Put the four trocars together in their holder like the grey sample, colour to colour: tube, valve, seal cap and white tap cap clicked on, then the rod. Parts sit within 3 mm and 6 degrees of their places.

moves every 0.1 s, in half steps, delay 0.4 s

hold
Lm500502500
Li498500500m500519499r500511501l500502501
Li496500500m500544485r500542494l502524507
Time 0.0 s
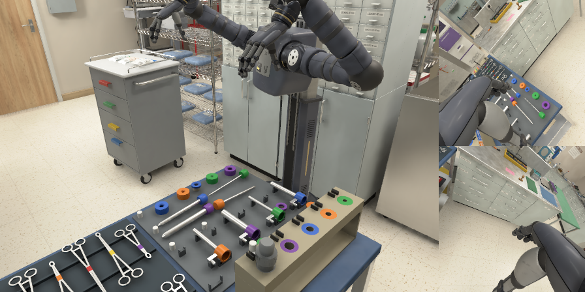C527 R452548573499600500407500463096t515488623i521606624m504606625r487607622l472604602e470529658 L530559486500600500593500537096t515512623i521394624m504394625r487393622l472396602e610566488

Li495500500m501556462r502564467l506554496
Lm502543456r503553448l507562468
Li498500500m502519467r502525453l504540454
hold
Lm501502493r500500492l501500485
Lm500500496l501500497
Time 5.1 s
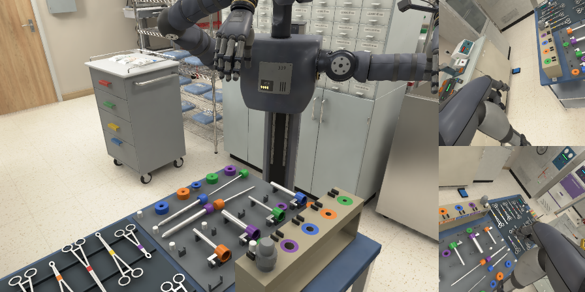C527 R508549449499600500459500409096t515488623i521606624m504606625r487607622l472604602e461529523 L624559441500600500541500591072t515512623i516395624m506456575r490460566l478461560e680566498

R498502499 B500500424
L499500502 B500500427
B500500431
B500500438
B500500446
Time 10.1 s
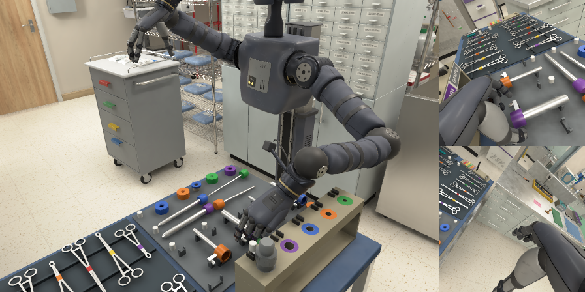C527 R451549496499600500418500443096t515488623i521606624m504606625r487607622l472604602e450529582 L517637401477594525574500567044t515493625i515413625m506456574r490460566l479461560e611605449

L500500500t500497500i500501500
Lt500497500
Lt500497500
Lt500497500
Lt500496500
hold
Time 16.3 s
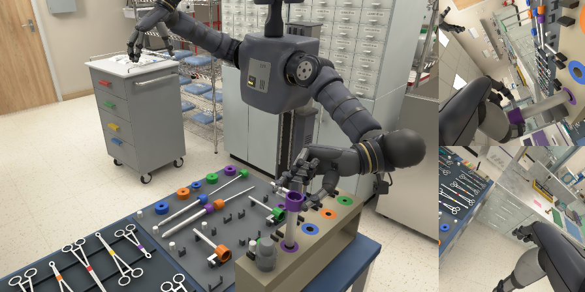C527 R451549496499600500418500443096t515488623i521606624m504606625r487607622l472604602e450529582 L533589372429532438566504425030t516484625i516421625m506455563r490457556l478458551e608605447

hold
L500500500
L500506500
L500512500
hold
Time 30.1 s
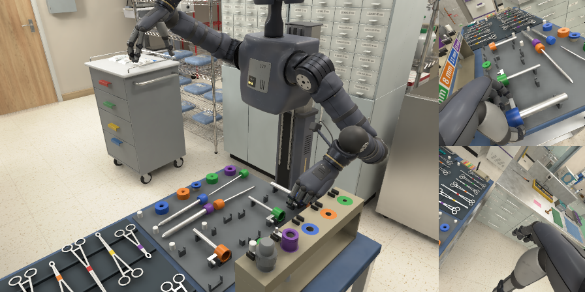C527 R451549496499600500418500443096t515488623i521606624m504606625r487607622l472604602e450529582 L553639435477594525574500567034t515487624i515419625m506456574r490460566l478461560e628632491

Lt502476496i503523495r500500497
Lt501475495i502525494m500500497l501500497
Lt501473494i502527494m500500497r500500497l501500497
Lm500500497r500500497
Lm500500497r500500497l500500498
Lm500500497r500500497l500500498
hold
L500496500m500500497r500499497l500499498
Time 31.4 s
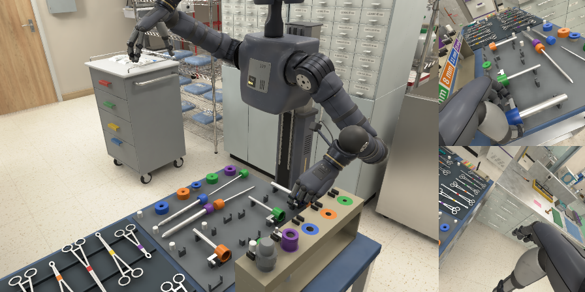C527 R451549496499600500418500443096t515488623i521606624m504606625r487607622l472604602e450529582 L553637434477594524575501567031t515485624i514422625m506456565r490460558l479460553e628632490

L493436465458530503500
L493440461458530503500r500499499l500499499
L493442458458530503500
L493444456458530503500
L494446454456530502500
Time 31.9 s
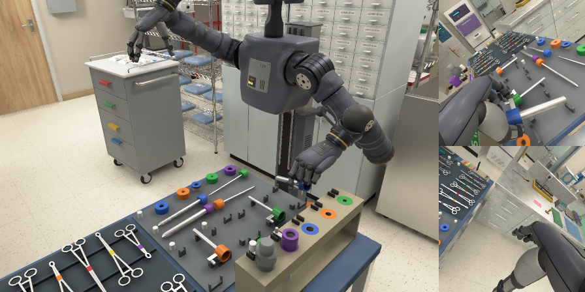C527 R451548496499600500418500443096t515488623i521606624m504606625r487607622l472604602e450529582 L552619427478598498587520544031t515485624i514422625m506455563r490459557l478459552e628627480

L494450454456530502500
L494452454458530503500
L495456453458530503500
L494458452456532502500
L494460452456532502500
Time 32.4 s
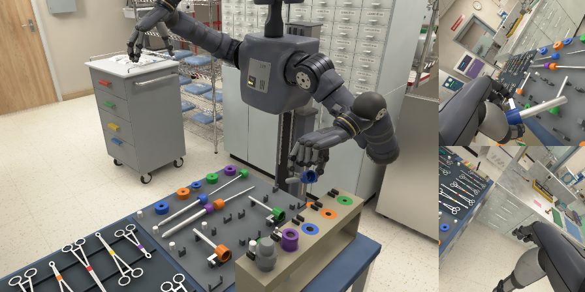C527 R451549496499600500418500443096t515488623i521606624m504606625r487607622l472604602e450529582 L550604414471590466594533506031t515485624i514422625m506455563r490458556l478458551e626621471

L494462452456530502500
L495468453456530502500
L495470453456530502500
L497474453456530502500
L496480455458530503500
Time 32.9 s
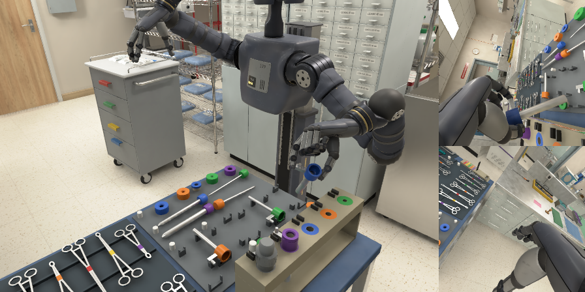C527 R451549496499600500418499443096t515488623i521606624m504606625r487607622l472604602e450529582 L548592399456570444589529465031t515485624i514422625m506455563r490458556l478458551e622616462

L496490460458528503500
L498500465461526502500
L499512477472520501500
L499518488484512501500
L499514497493504501500
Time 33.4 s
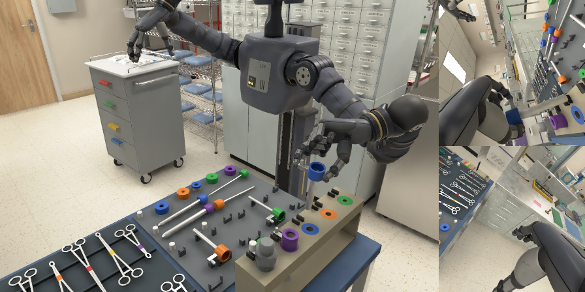C527 R451549496499600500418499443096t515488623i521606624m504606625r487607622l472604602e450529582 L546585386437544436574510433031t515485624i514422625m506455563r490458556l478458551e618611455

hold
hold
hold
L502504501504500497500
L502510501506498497500t500474494i504527494r500499500e509492500
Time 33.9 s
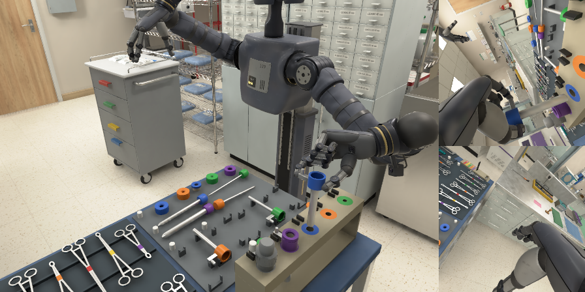C527 R451549496499600500418500443096t515488623i521606624m504606625r487607622l472604602e450529582 L545588383430534438566501425031t515485624i514422625m506455563r490458556l478458551e615611454

L500510500
L500508500501500498500
hold
hold
hold
Lt503474494
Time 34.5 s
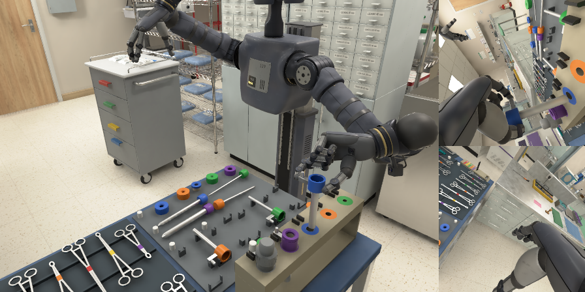C527 R451548496499600500418500443096t515488623i521606624m504606625r487607622l472604602e450529582 L546590383431537438567502426031t514484624i516421625m506455563r490457556l478458551e617610455

hold
hold
hold
L499498502504498505500
L499498502509494509500t504474494
L499500502508496506500
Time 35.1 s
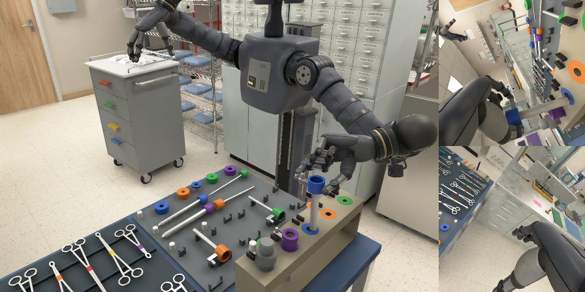C527 R451549496499600500418500443096t515488623i521606624m504606625r487607622l472604602e450529582 L546590383431538438567501426031t513484624i516421625m506455563r490457556l478458551e617610455

hold
hold
L500500500
hold
hold
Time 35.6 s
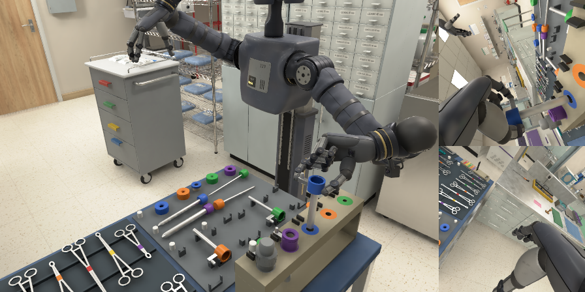C527 R451549496499600500418500443096t515488623i521606624m504606625r487607622l472604602e450529582 L545590383431538438569508428031t515484624i516421625m506455563r490457556l478458551e616612455

L500498500495502497500
L500498500490504497500
hold
hold
hold
L500508500
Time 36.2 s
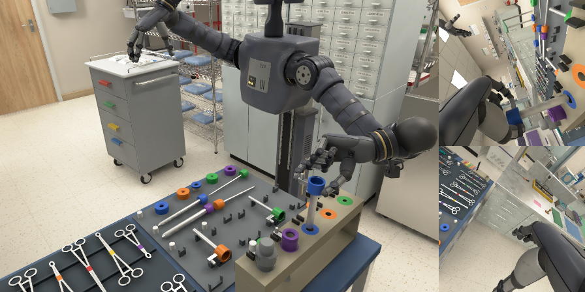C527 R451549496499600500418500443096t515488623i521606624m504606625r487607622l472604602e450529582 L545590383431537438568505427031t516484624i516421625m506455563r490457556l478458551e616612455

L500514500
L500512500
hold
hold
hold
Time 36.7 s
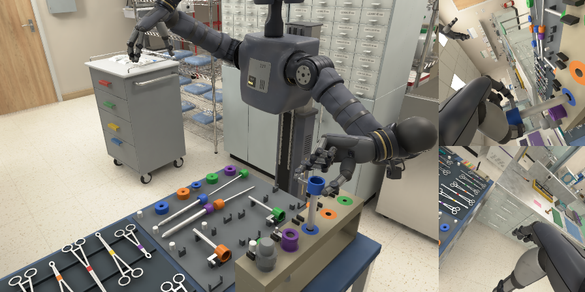C527 R451549496499600500418500443096t515488623i521606624m504606625r487607622l472604602e450529582 L545591383430536438567504426031t516484624i516421625m506455563r490457556l478458551e616613455

L499514502
L499534502
L500552500
L502560501
L501560503
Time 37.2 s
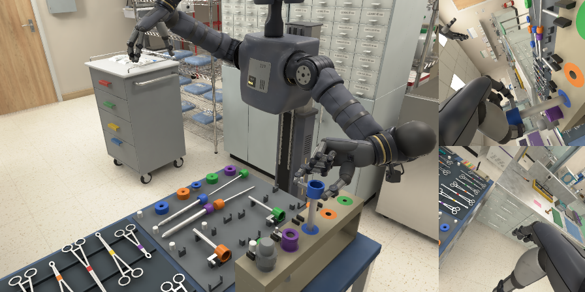C527 R451548496499600500418500443096t515488623i521606624m504606625r487607622l472604602e450529582 L545593383430536438567504426031t516484624i516421625m506455563r490457556l478458551e616614456

L499554502
L500542500
L500530500e503508508
L500522500
L500516500
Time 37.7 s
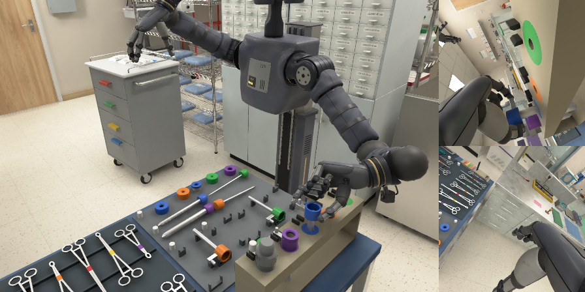C527 R451549496499600500418500443096t515488623i521606624m504606625r487607622l472604602e450529582 L545609383430536438567504426031t516484624i516421625m506455563r490457556l478458551e614621461

hold
L499502502
hold
hold
hold
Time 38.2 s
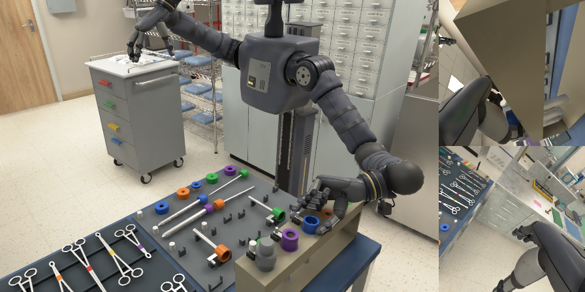C527 R451548496499600500418500443096t515488623i521606624m504606625r487607622l472604602e450529582 L545615383430536438567504426031t515484624i516421625m506455563r490457556l478458551e614623463

Lt504474494
Lt502486498i500514498
L500498500t500499500i500500501
Lt500501500i500498500
Lt500503500i501498500
L500480500t500504500i500497500
L500448500t500508500i500494500m500501503r500501502l500501501
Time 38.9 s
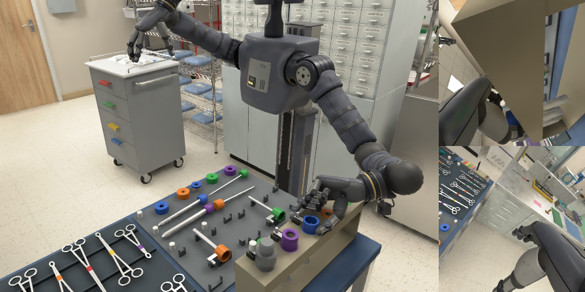C527 R451548496499600500418500443096t515488623i521606624m504606625r487607622l472604602e450529582 L545615383430536438567504426031t515485624i515421625m506455563r490457556l478458551e614623463

L491418500m500501507r500502504l501503503
L477402501505496498500t500503500i499498500m500502507r500501503l500502504
L464416500517488498500t500501500i499499500m500501507r500501506l501502506
L455452499530478498500m500500505r500501505e507460477
L454482498539472498500r500501505l501500504
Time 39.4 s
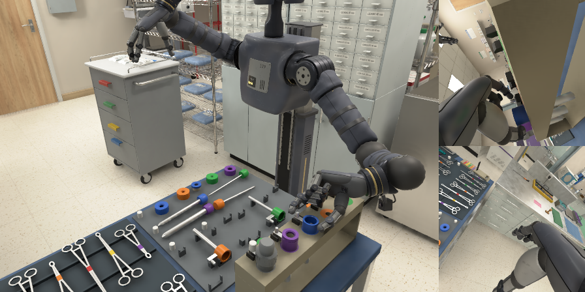C527 R451549496499600500418500443096t515488623i521606624m504606625r487607622l472604602e450529582 L545607383430536438567504426040t515491624i516415626m506456564r490458557l478458551e614619459

L456500498541470499500m500499502r500500502l500500502
L458508499541470499500r500500502l500500502
L457516500541470499500m500500501
L458522499543470500500
L457524496544470498500
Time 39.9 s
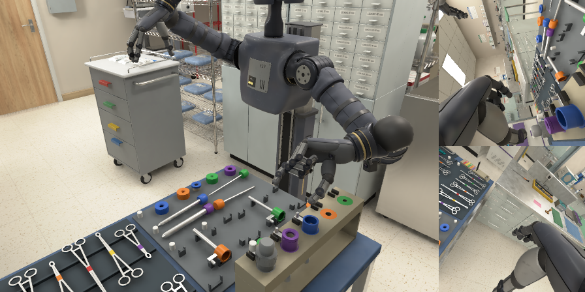C527 R451548496499600500418499443096t515488623i521606624m504606625r487607622l472604602e450529582 L535593382442553438579518442043t515493624i515413626m506457573r490460564l479461558e615608453

L459526497542470497500
L459530497541470499500
L460534495541470499500
L462534496542470497500
L462536496542470497500
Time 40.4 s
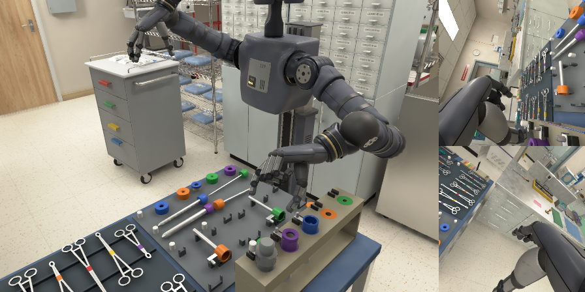C527 R451548496499600500418499443096t515488623i521606624m504606625r487607622l472604602e450529582 L524599382461578451592533478043t515493624i515413626m506457574r490460566l479461560e615600448

L462538496541470499500
L462538496541470499500
L464540495542470497500
L466540496542472497500
L466540496542472497500
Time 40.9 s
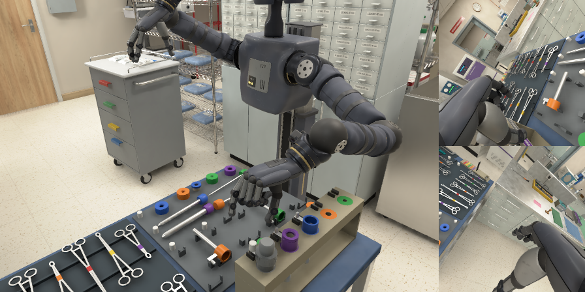C527 R451548496499600500418499443096t515488623i521606624m504606625r487607622l472604602e450529582 L513610382474593476593531518043t515493624i515413626m506457574r490460566l479461560e604598443

L471540496539470498500
L475536496538472497500
L480532499530478498500
L486526502519486498500
L493518501510492498500
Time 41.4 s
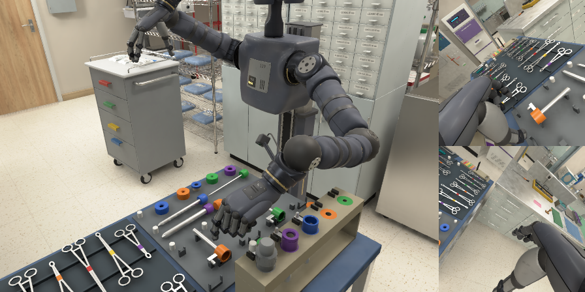C527 R451549496499600500418499443096t515488623i521606624m504606625r487607622l472604602e450529582 L504621382479597509584514553043t515493624i515413626m506457574r490460566l479461560e589601441

hold
hold
hold
L496516507
L492532512
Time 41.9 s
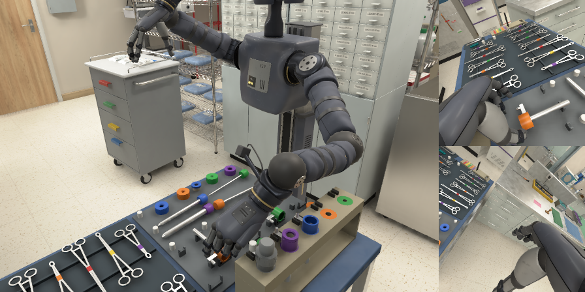C527 R451549496499600500418500443096t515488623i521606624m504606625r487607622l472604602e450529582 L500628382478594526575499567043t515493624i515413626m506457574r490460566l479461560e582602441

L491540513
L492538512
L494528508
L495516504t500496500i500502500
L499508502t500495500i500503500
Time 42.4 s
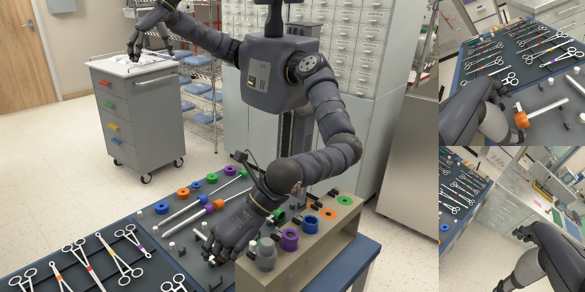C527 R451549496499600500418500443096t515488623i521606624m504606625r487607622l472604602e450529582 L499634384478594526575500567043t515493624i515413626m506457574r490460566l479461560e583605442

L499504502
Lt500496500i500503500
Lt500496500i500504500
hold
Lt500497500i500504500
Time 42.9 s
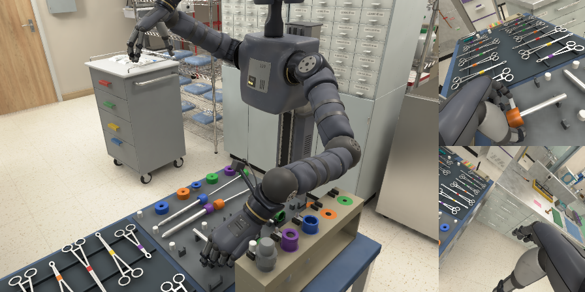C527 R451549496499600500418500443096t515488623i521606624m504606625r487607622l472604602e450529582 L497639385478594526575500567038t515489624i515416626m506457574r490460566l479461560e583607443

Lt500497500i500499500
Li501505500
Lt501488499i501513499m500500497r500500498l500500498
Lt502480497i502522496r500500497l501500497
Lt502478496i502523496m500500497
Lt502476495i503524495m500500497r500500497l501499497
Lt501475495m500500497r500500497
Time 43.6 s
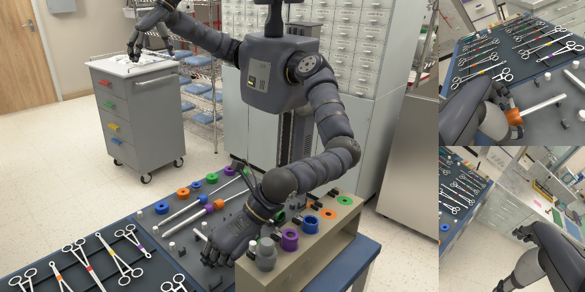C527 R451549496499600500418500443096t515488623i521606624m504606625r487607622l472604602e450529582 L497639385478594526575500567032t515485624i515420626m506457574r490460566l478461559e583607443

Lm500500497l501500498
L500496500m500500497r500500497l500500498
L502480501495504502500
L505462503488508501500m500500497r500499497l500500498
L519448507477516501500
L530442511465526502500i502524495m500500497r500499498l500499498
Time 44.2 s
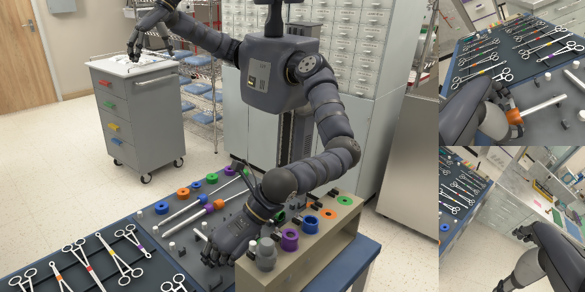C527 R451549496499600500418500443096t515488623i521606624m504606625r487607622l472604602e450529582 L497639385478594526575500567030t515484624i516421626m506456568r490460561l479460555e583607443

L543440513459530501500
L553438516456532502500
L555436515458532503500t501477495m500499499r499499499l500499499
L556436513458532503500
L556440513461530502500
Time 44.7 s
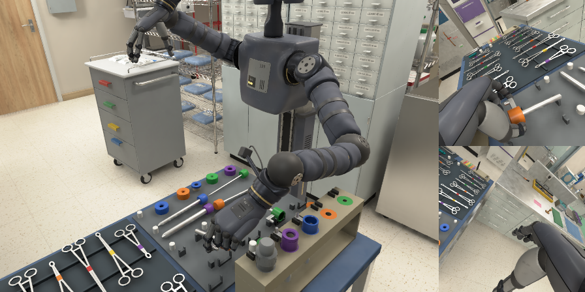C527 R451549496500600500418500443096t515488623i521606624m504606625r487607622l472604602e450529582 L502627386479597508583514554030t516483625i515420625m506456564r491459557l479460552e594604443

L555442515461528502500
L555444515461528502500
L555448515463528501500
L561450513463528501500
L564450511459530501500
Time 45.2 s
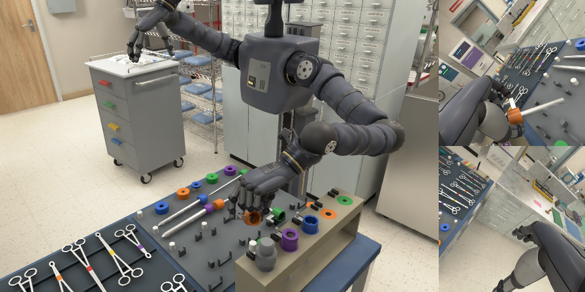C527 R451549496500600500418500443096t515488623i521606624m504606625r487607622l472604602e450529582 L517610388474593475593531518030t515484624i516420626m506455563r490458556l478459551e617593447

L567452510457530500500
L568454513459530501500
L566460512459530501500
L564464511459530501500
L562472510459530501500
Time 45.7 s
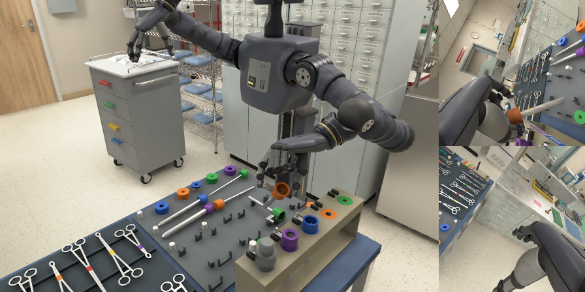C527 R451549496500600500418500443096t515488623i521606624m504606625r487607622l472604602e450529582 L533594391462578450592532479030t515484624i516420626m506455563r490458556l478459551e623604455

L561480509459530501500
L555492506461530502500
L547508504462530503500
L534522504470522500500
L517534502482512500500
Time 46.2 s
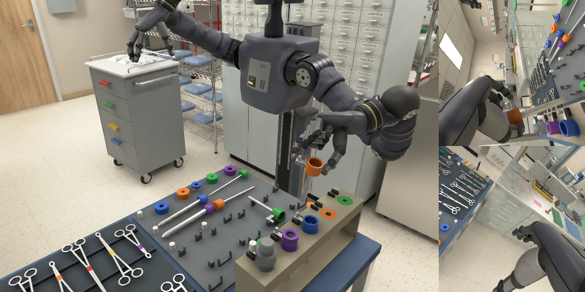C527 R451549496500600500418500443096t515488623i521606624m504606625r487607622l472604602e450529582 L550583394444553436581517443030t515484624i516420626m506455563r490458556l478459551e622612459

L506528501491506500500
L502514501
hold
hold
hold
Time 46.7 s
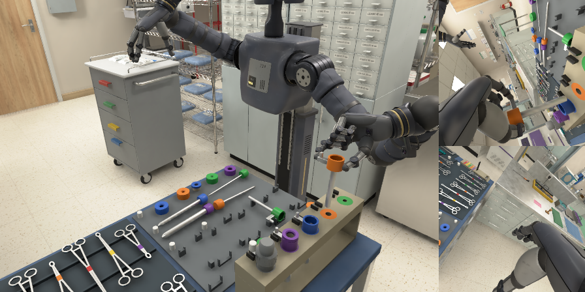C527 R451549496499600500418500443096t515488623i521606624m504606625r487607622l472604602e450529582 L559586395430534437567500426030t515484624i516420626m506455563r490458556l478459551e620618463

hold
L500502500504500497500
L500504500507500495500
L502504501510502494500t503477495r500499499
L502504501508502493500
L502506501505500496500
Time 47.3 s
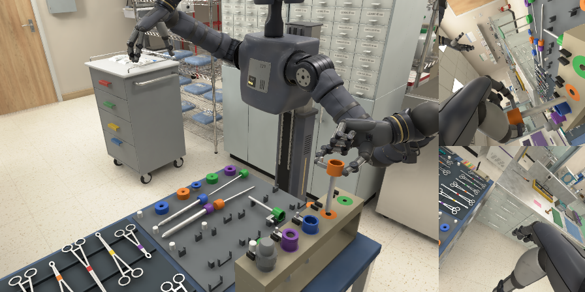C527 R451549496499600500418500443096t515488623i521606624m504606625r487607622l472604602e450529582 L559587395430534437567500426030t515484624i516420626m506455563r490458556l478459551e620618463

L501508503
L499504502
L500500500
hold
hold
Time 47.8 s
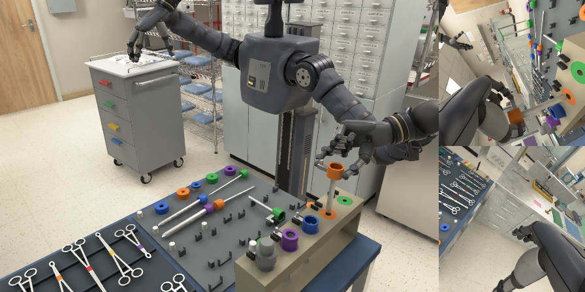C527 R451549496499600500418500443096t515488623i521606624m504606625r487607622l472604602e450529582 L559589395432542440566501425030t516484624i516420626m506455563r490457556l478459551e621616462

L501498498
L502496496
Le507494499
hold
hold
Lt500477495
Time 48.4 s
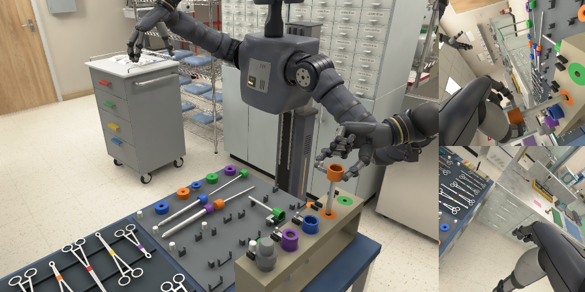C527 R451549496499600500418500443096t515488623i521606624m504606625r487607622l472604602e450529582 L559590395432541440566501425030t517484624i516420626m506455563r490457556l478459551e621616461

L500500500
L500506500
L500512500
L500510500
hold
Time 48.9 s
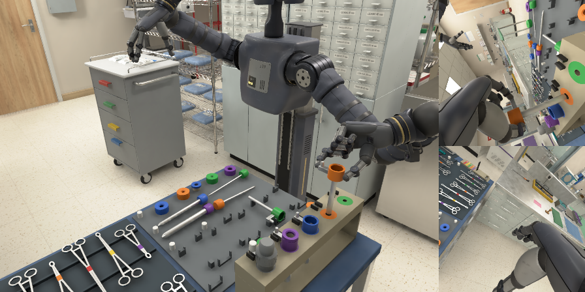C527 R451548496499600500418500443096t515488623i521606624m504606625r487607622l472604602e450529582 L559589394432541440566501425030t516484624i516420626m506455563r490457556l478459551e622615462

hold
hold
L500516504496500500500
L499538506494502499500
L500554504
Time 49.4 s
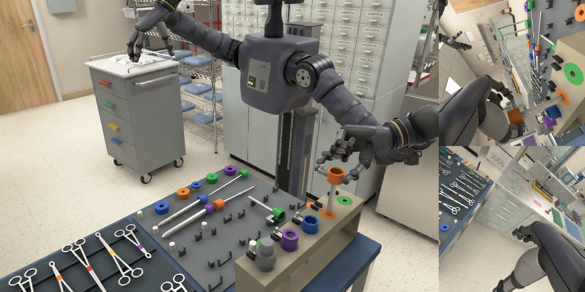C527 R451549496499600500418500443096t515488623i521606624m504606625r487607622l472604602e450529582 L559591394432541440566501425030t516484624i516420626m506455563r490457556l478459551e622616462

L501562503
L500562500
L500554500
L499540502
L499530502
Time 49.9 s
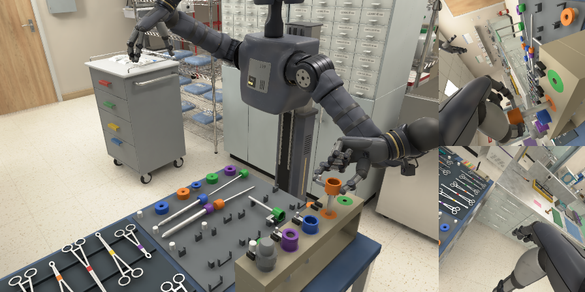C527 R451549496499600500418500443096t515488623i521606624m504606625r487607622l472604602e450529582 L559602395431540439566499425030t516484624i516420626m506455563r490457556l478459551e621623467

L500522500
L502516501
hold
hold
L500500500
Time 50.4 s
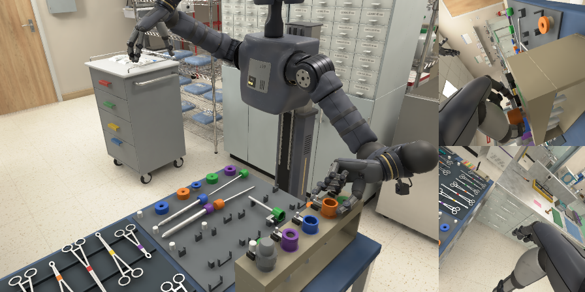C527 R451549496499600500418500443096t515488623i521606624m504606625r487607622l472604602e450529582 L559613395431540439566499425030t516484624i516420626m506455563r490457556l478459551e619627471

hold
Lt500483497i502519497
Lt500494499i501506499
L502498501t500501500i500499500
Lt500502500i500498500
L500492500t500503500i500497500
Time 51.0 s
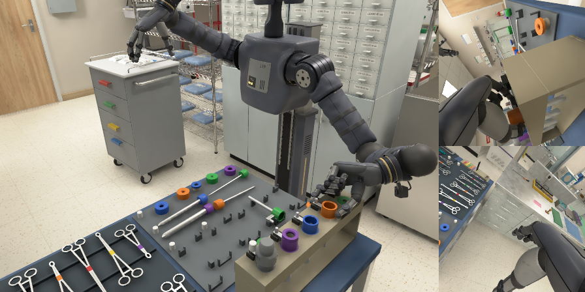C527 R451549496499600500418500443096t515488623i521606624m504606625r487607622l472604602e450529582 L559614395431540439566499425030t516483624i515420625m506455563r490457556l478459551e619628472

L499464502504496500500t500504500i500497500e509484491
L496436503512490499500t500507500i500494500m500501505r500502504l500500503e514472482
L492432507523482499500i500497500m500502507r500501503l500501503
L487444511535474498500t499504500i500499500m500501509r500502507l501502506
L482462513539470498500t499501500m500500506r500501504l500501504
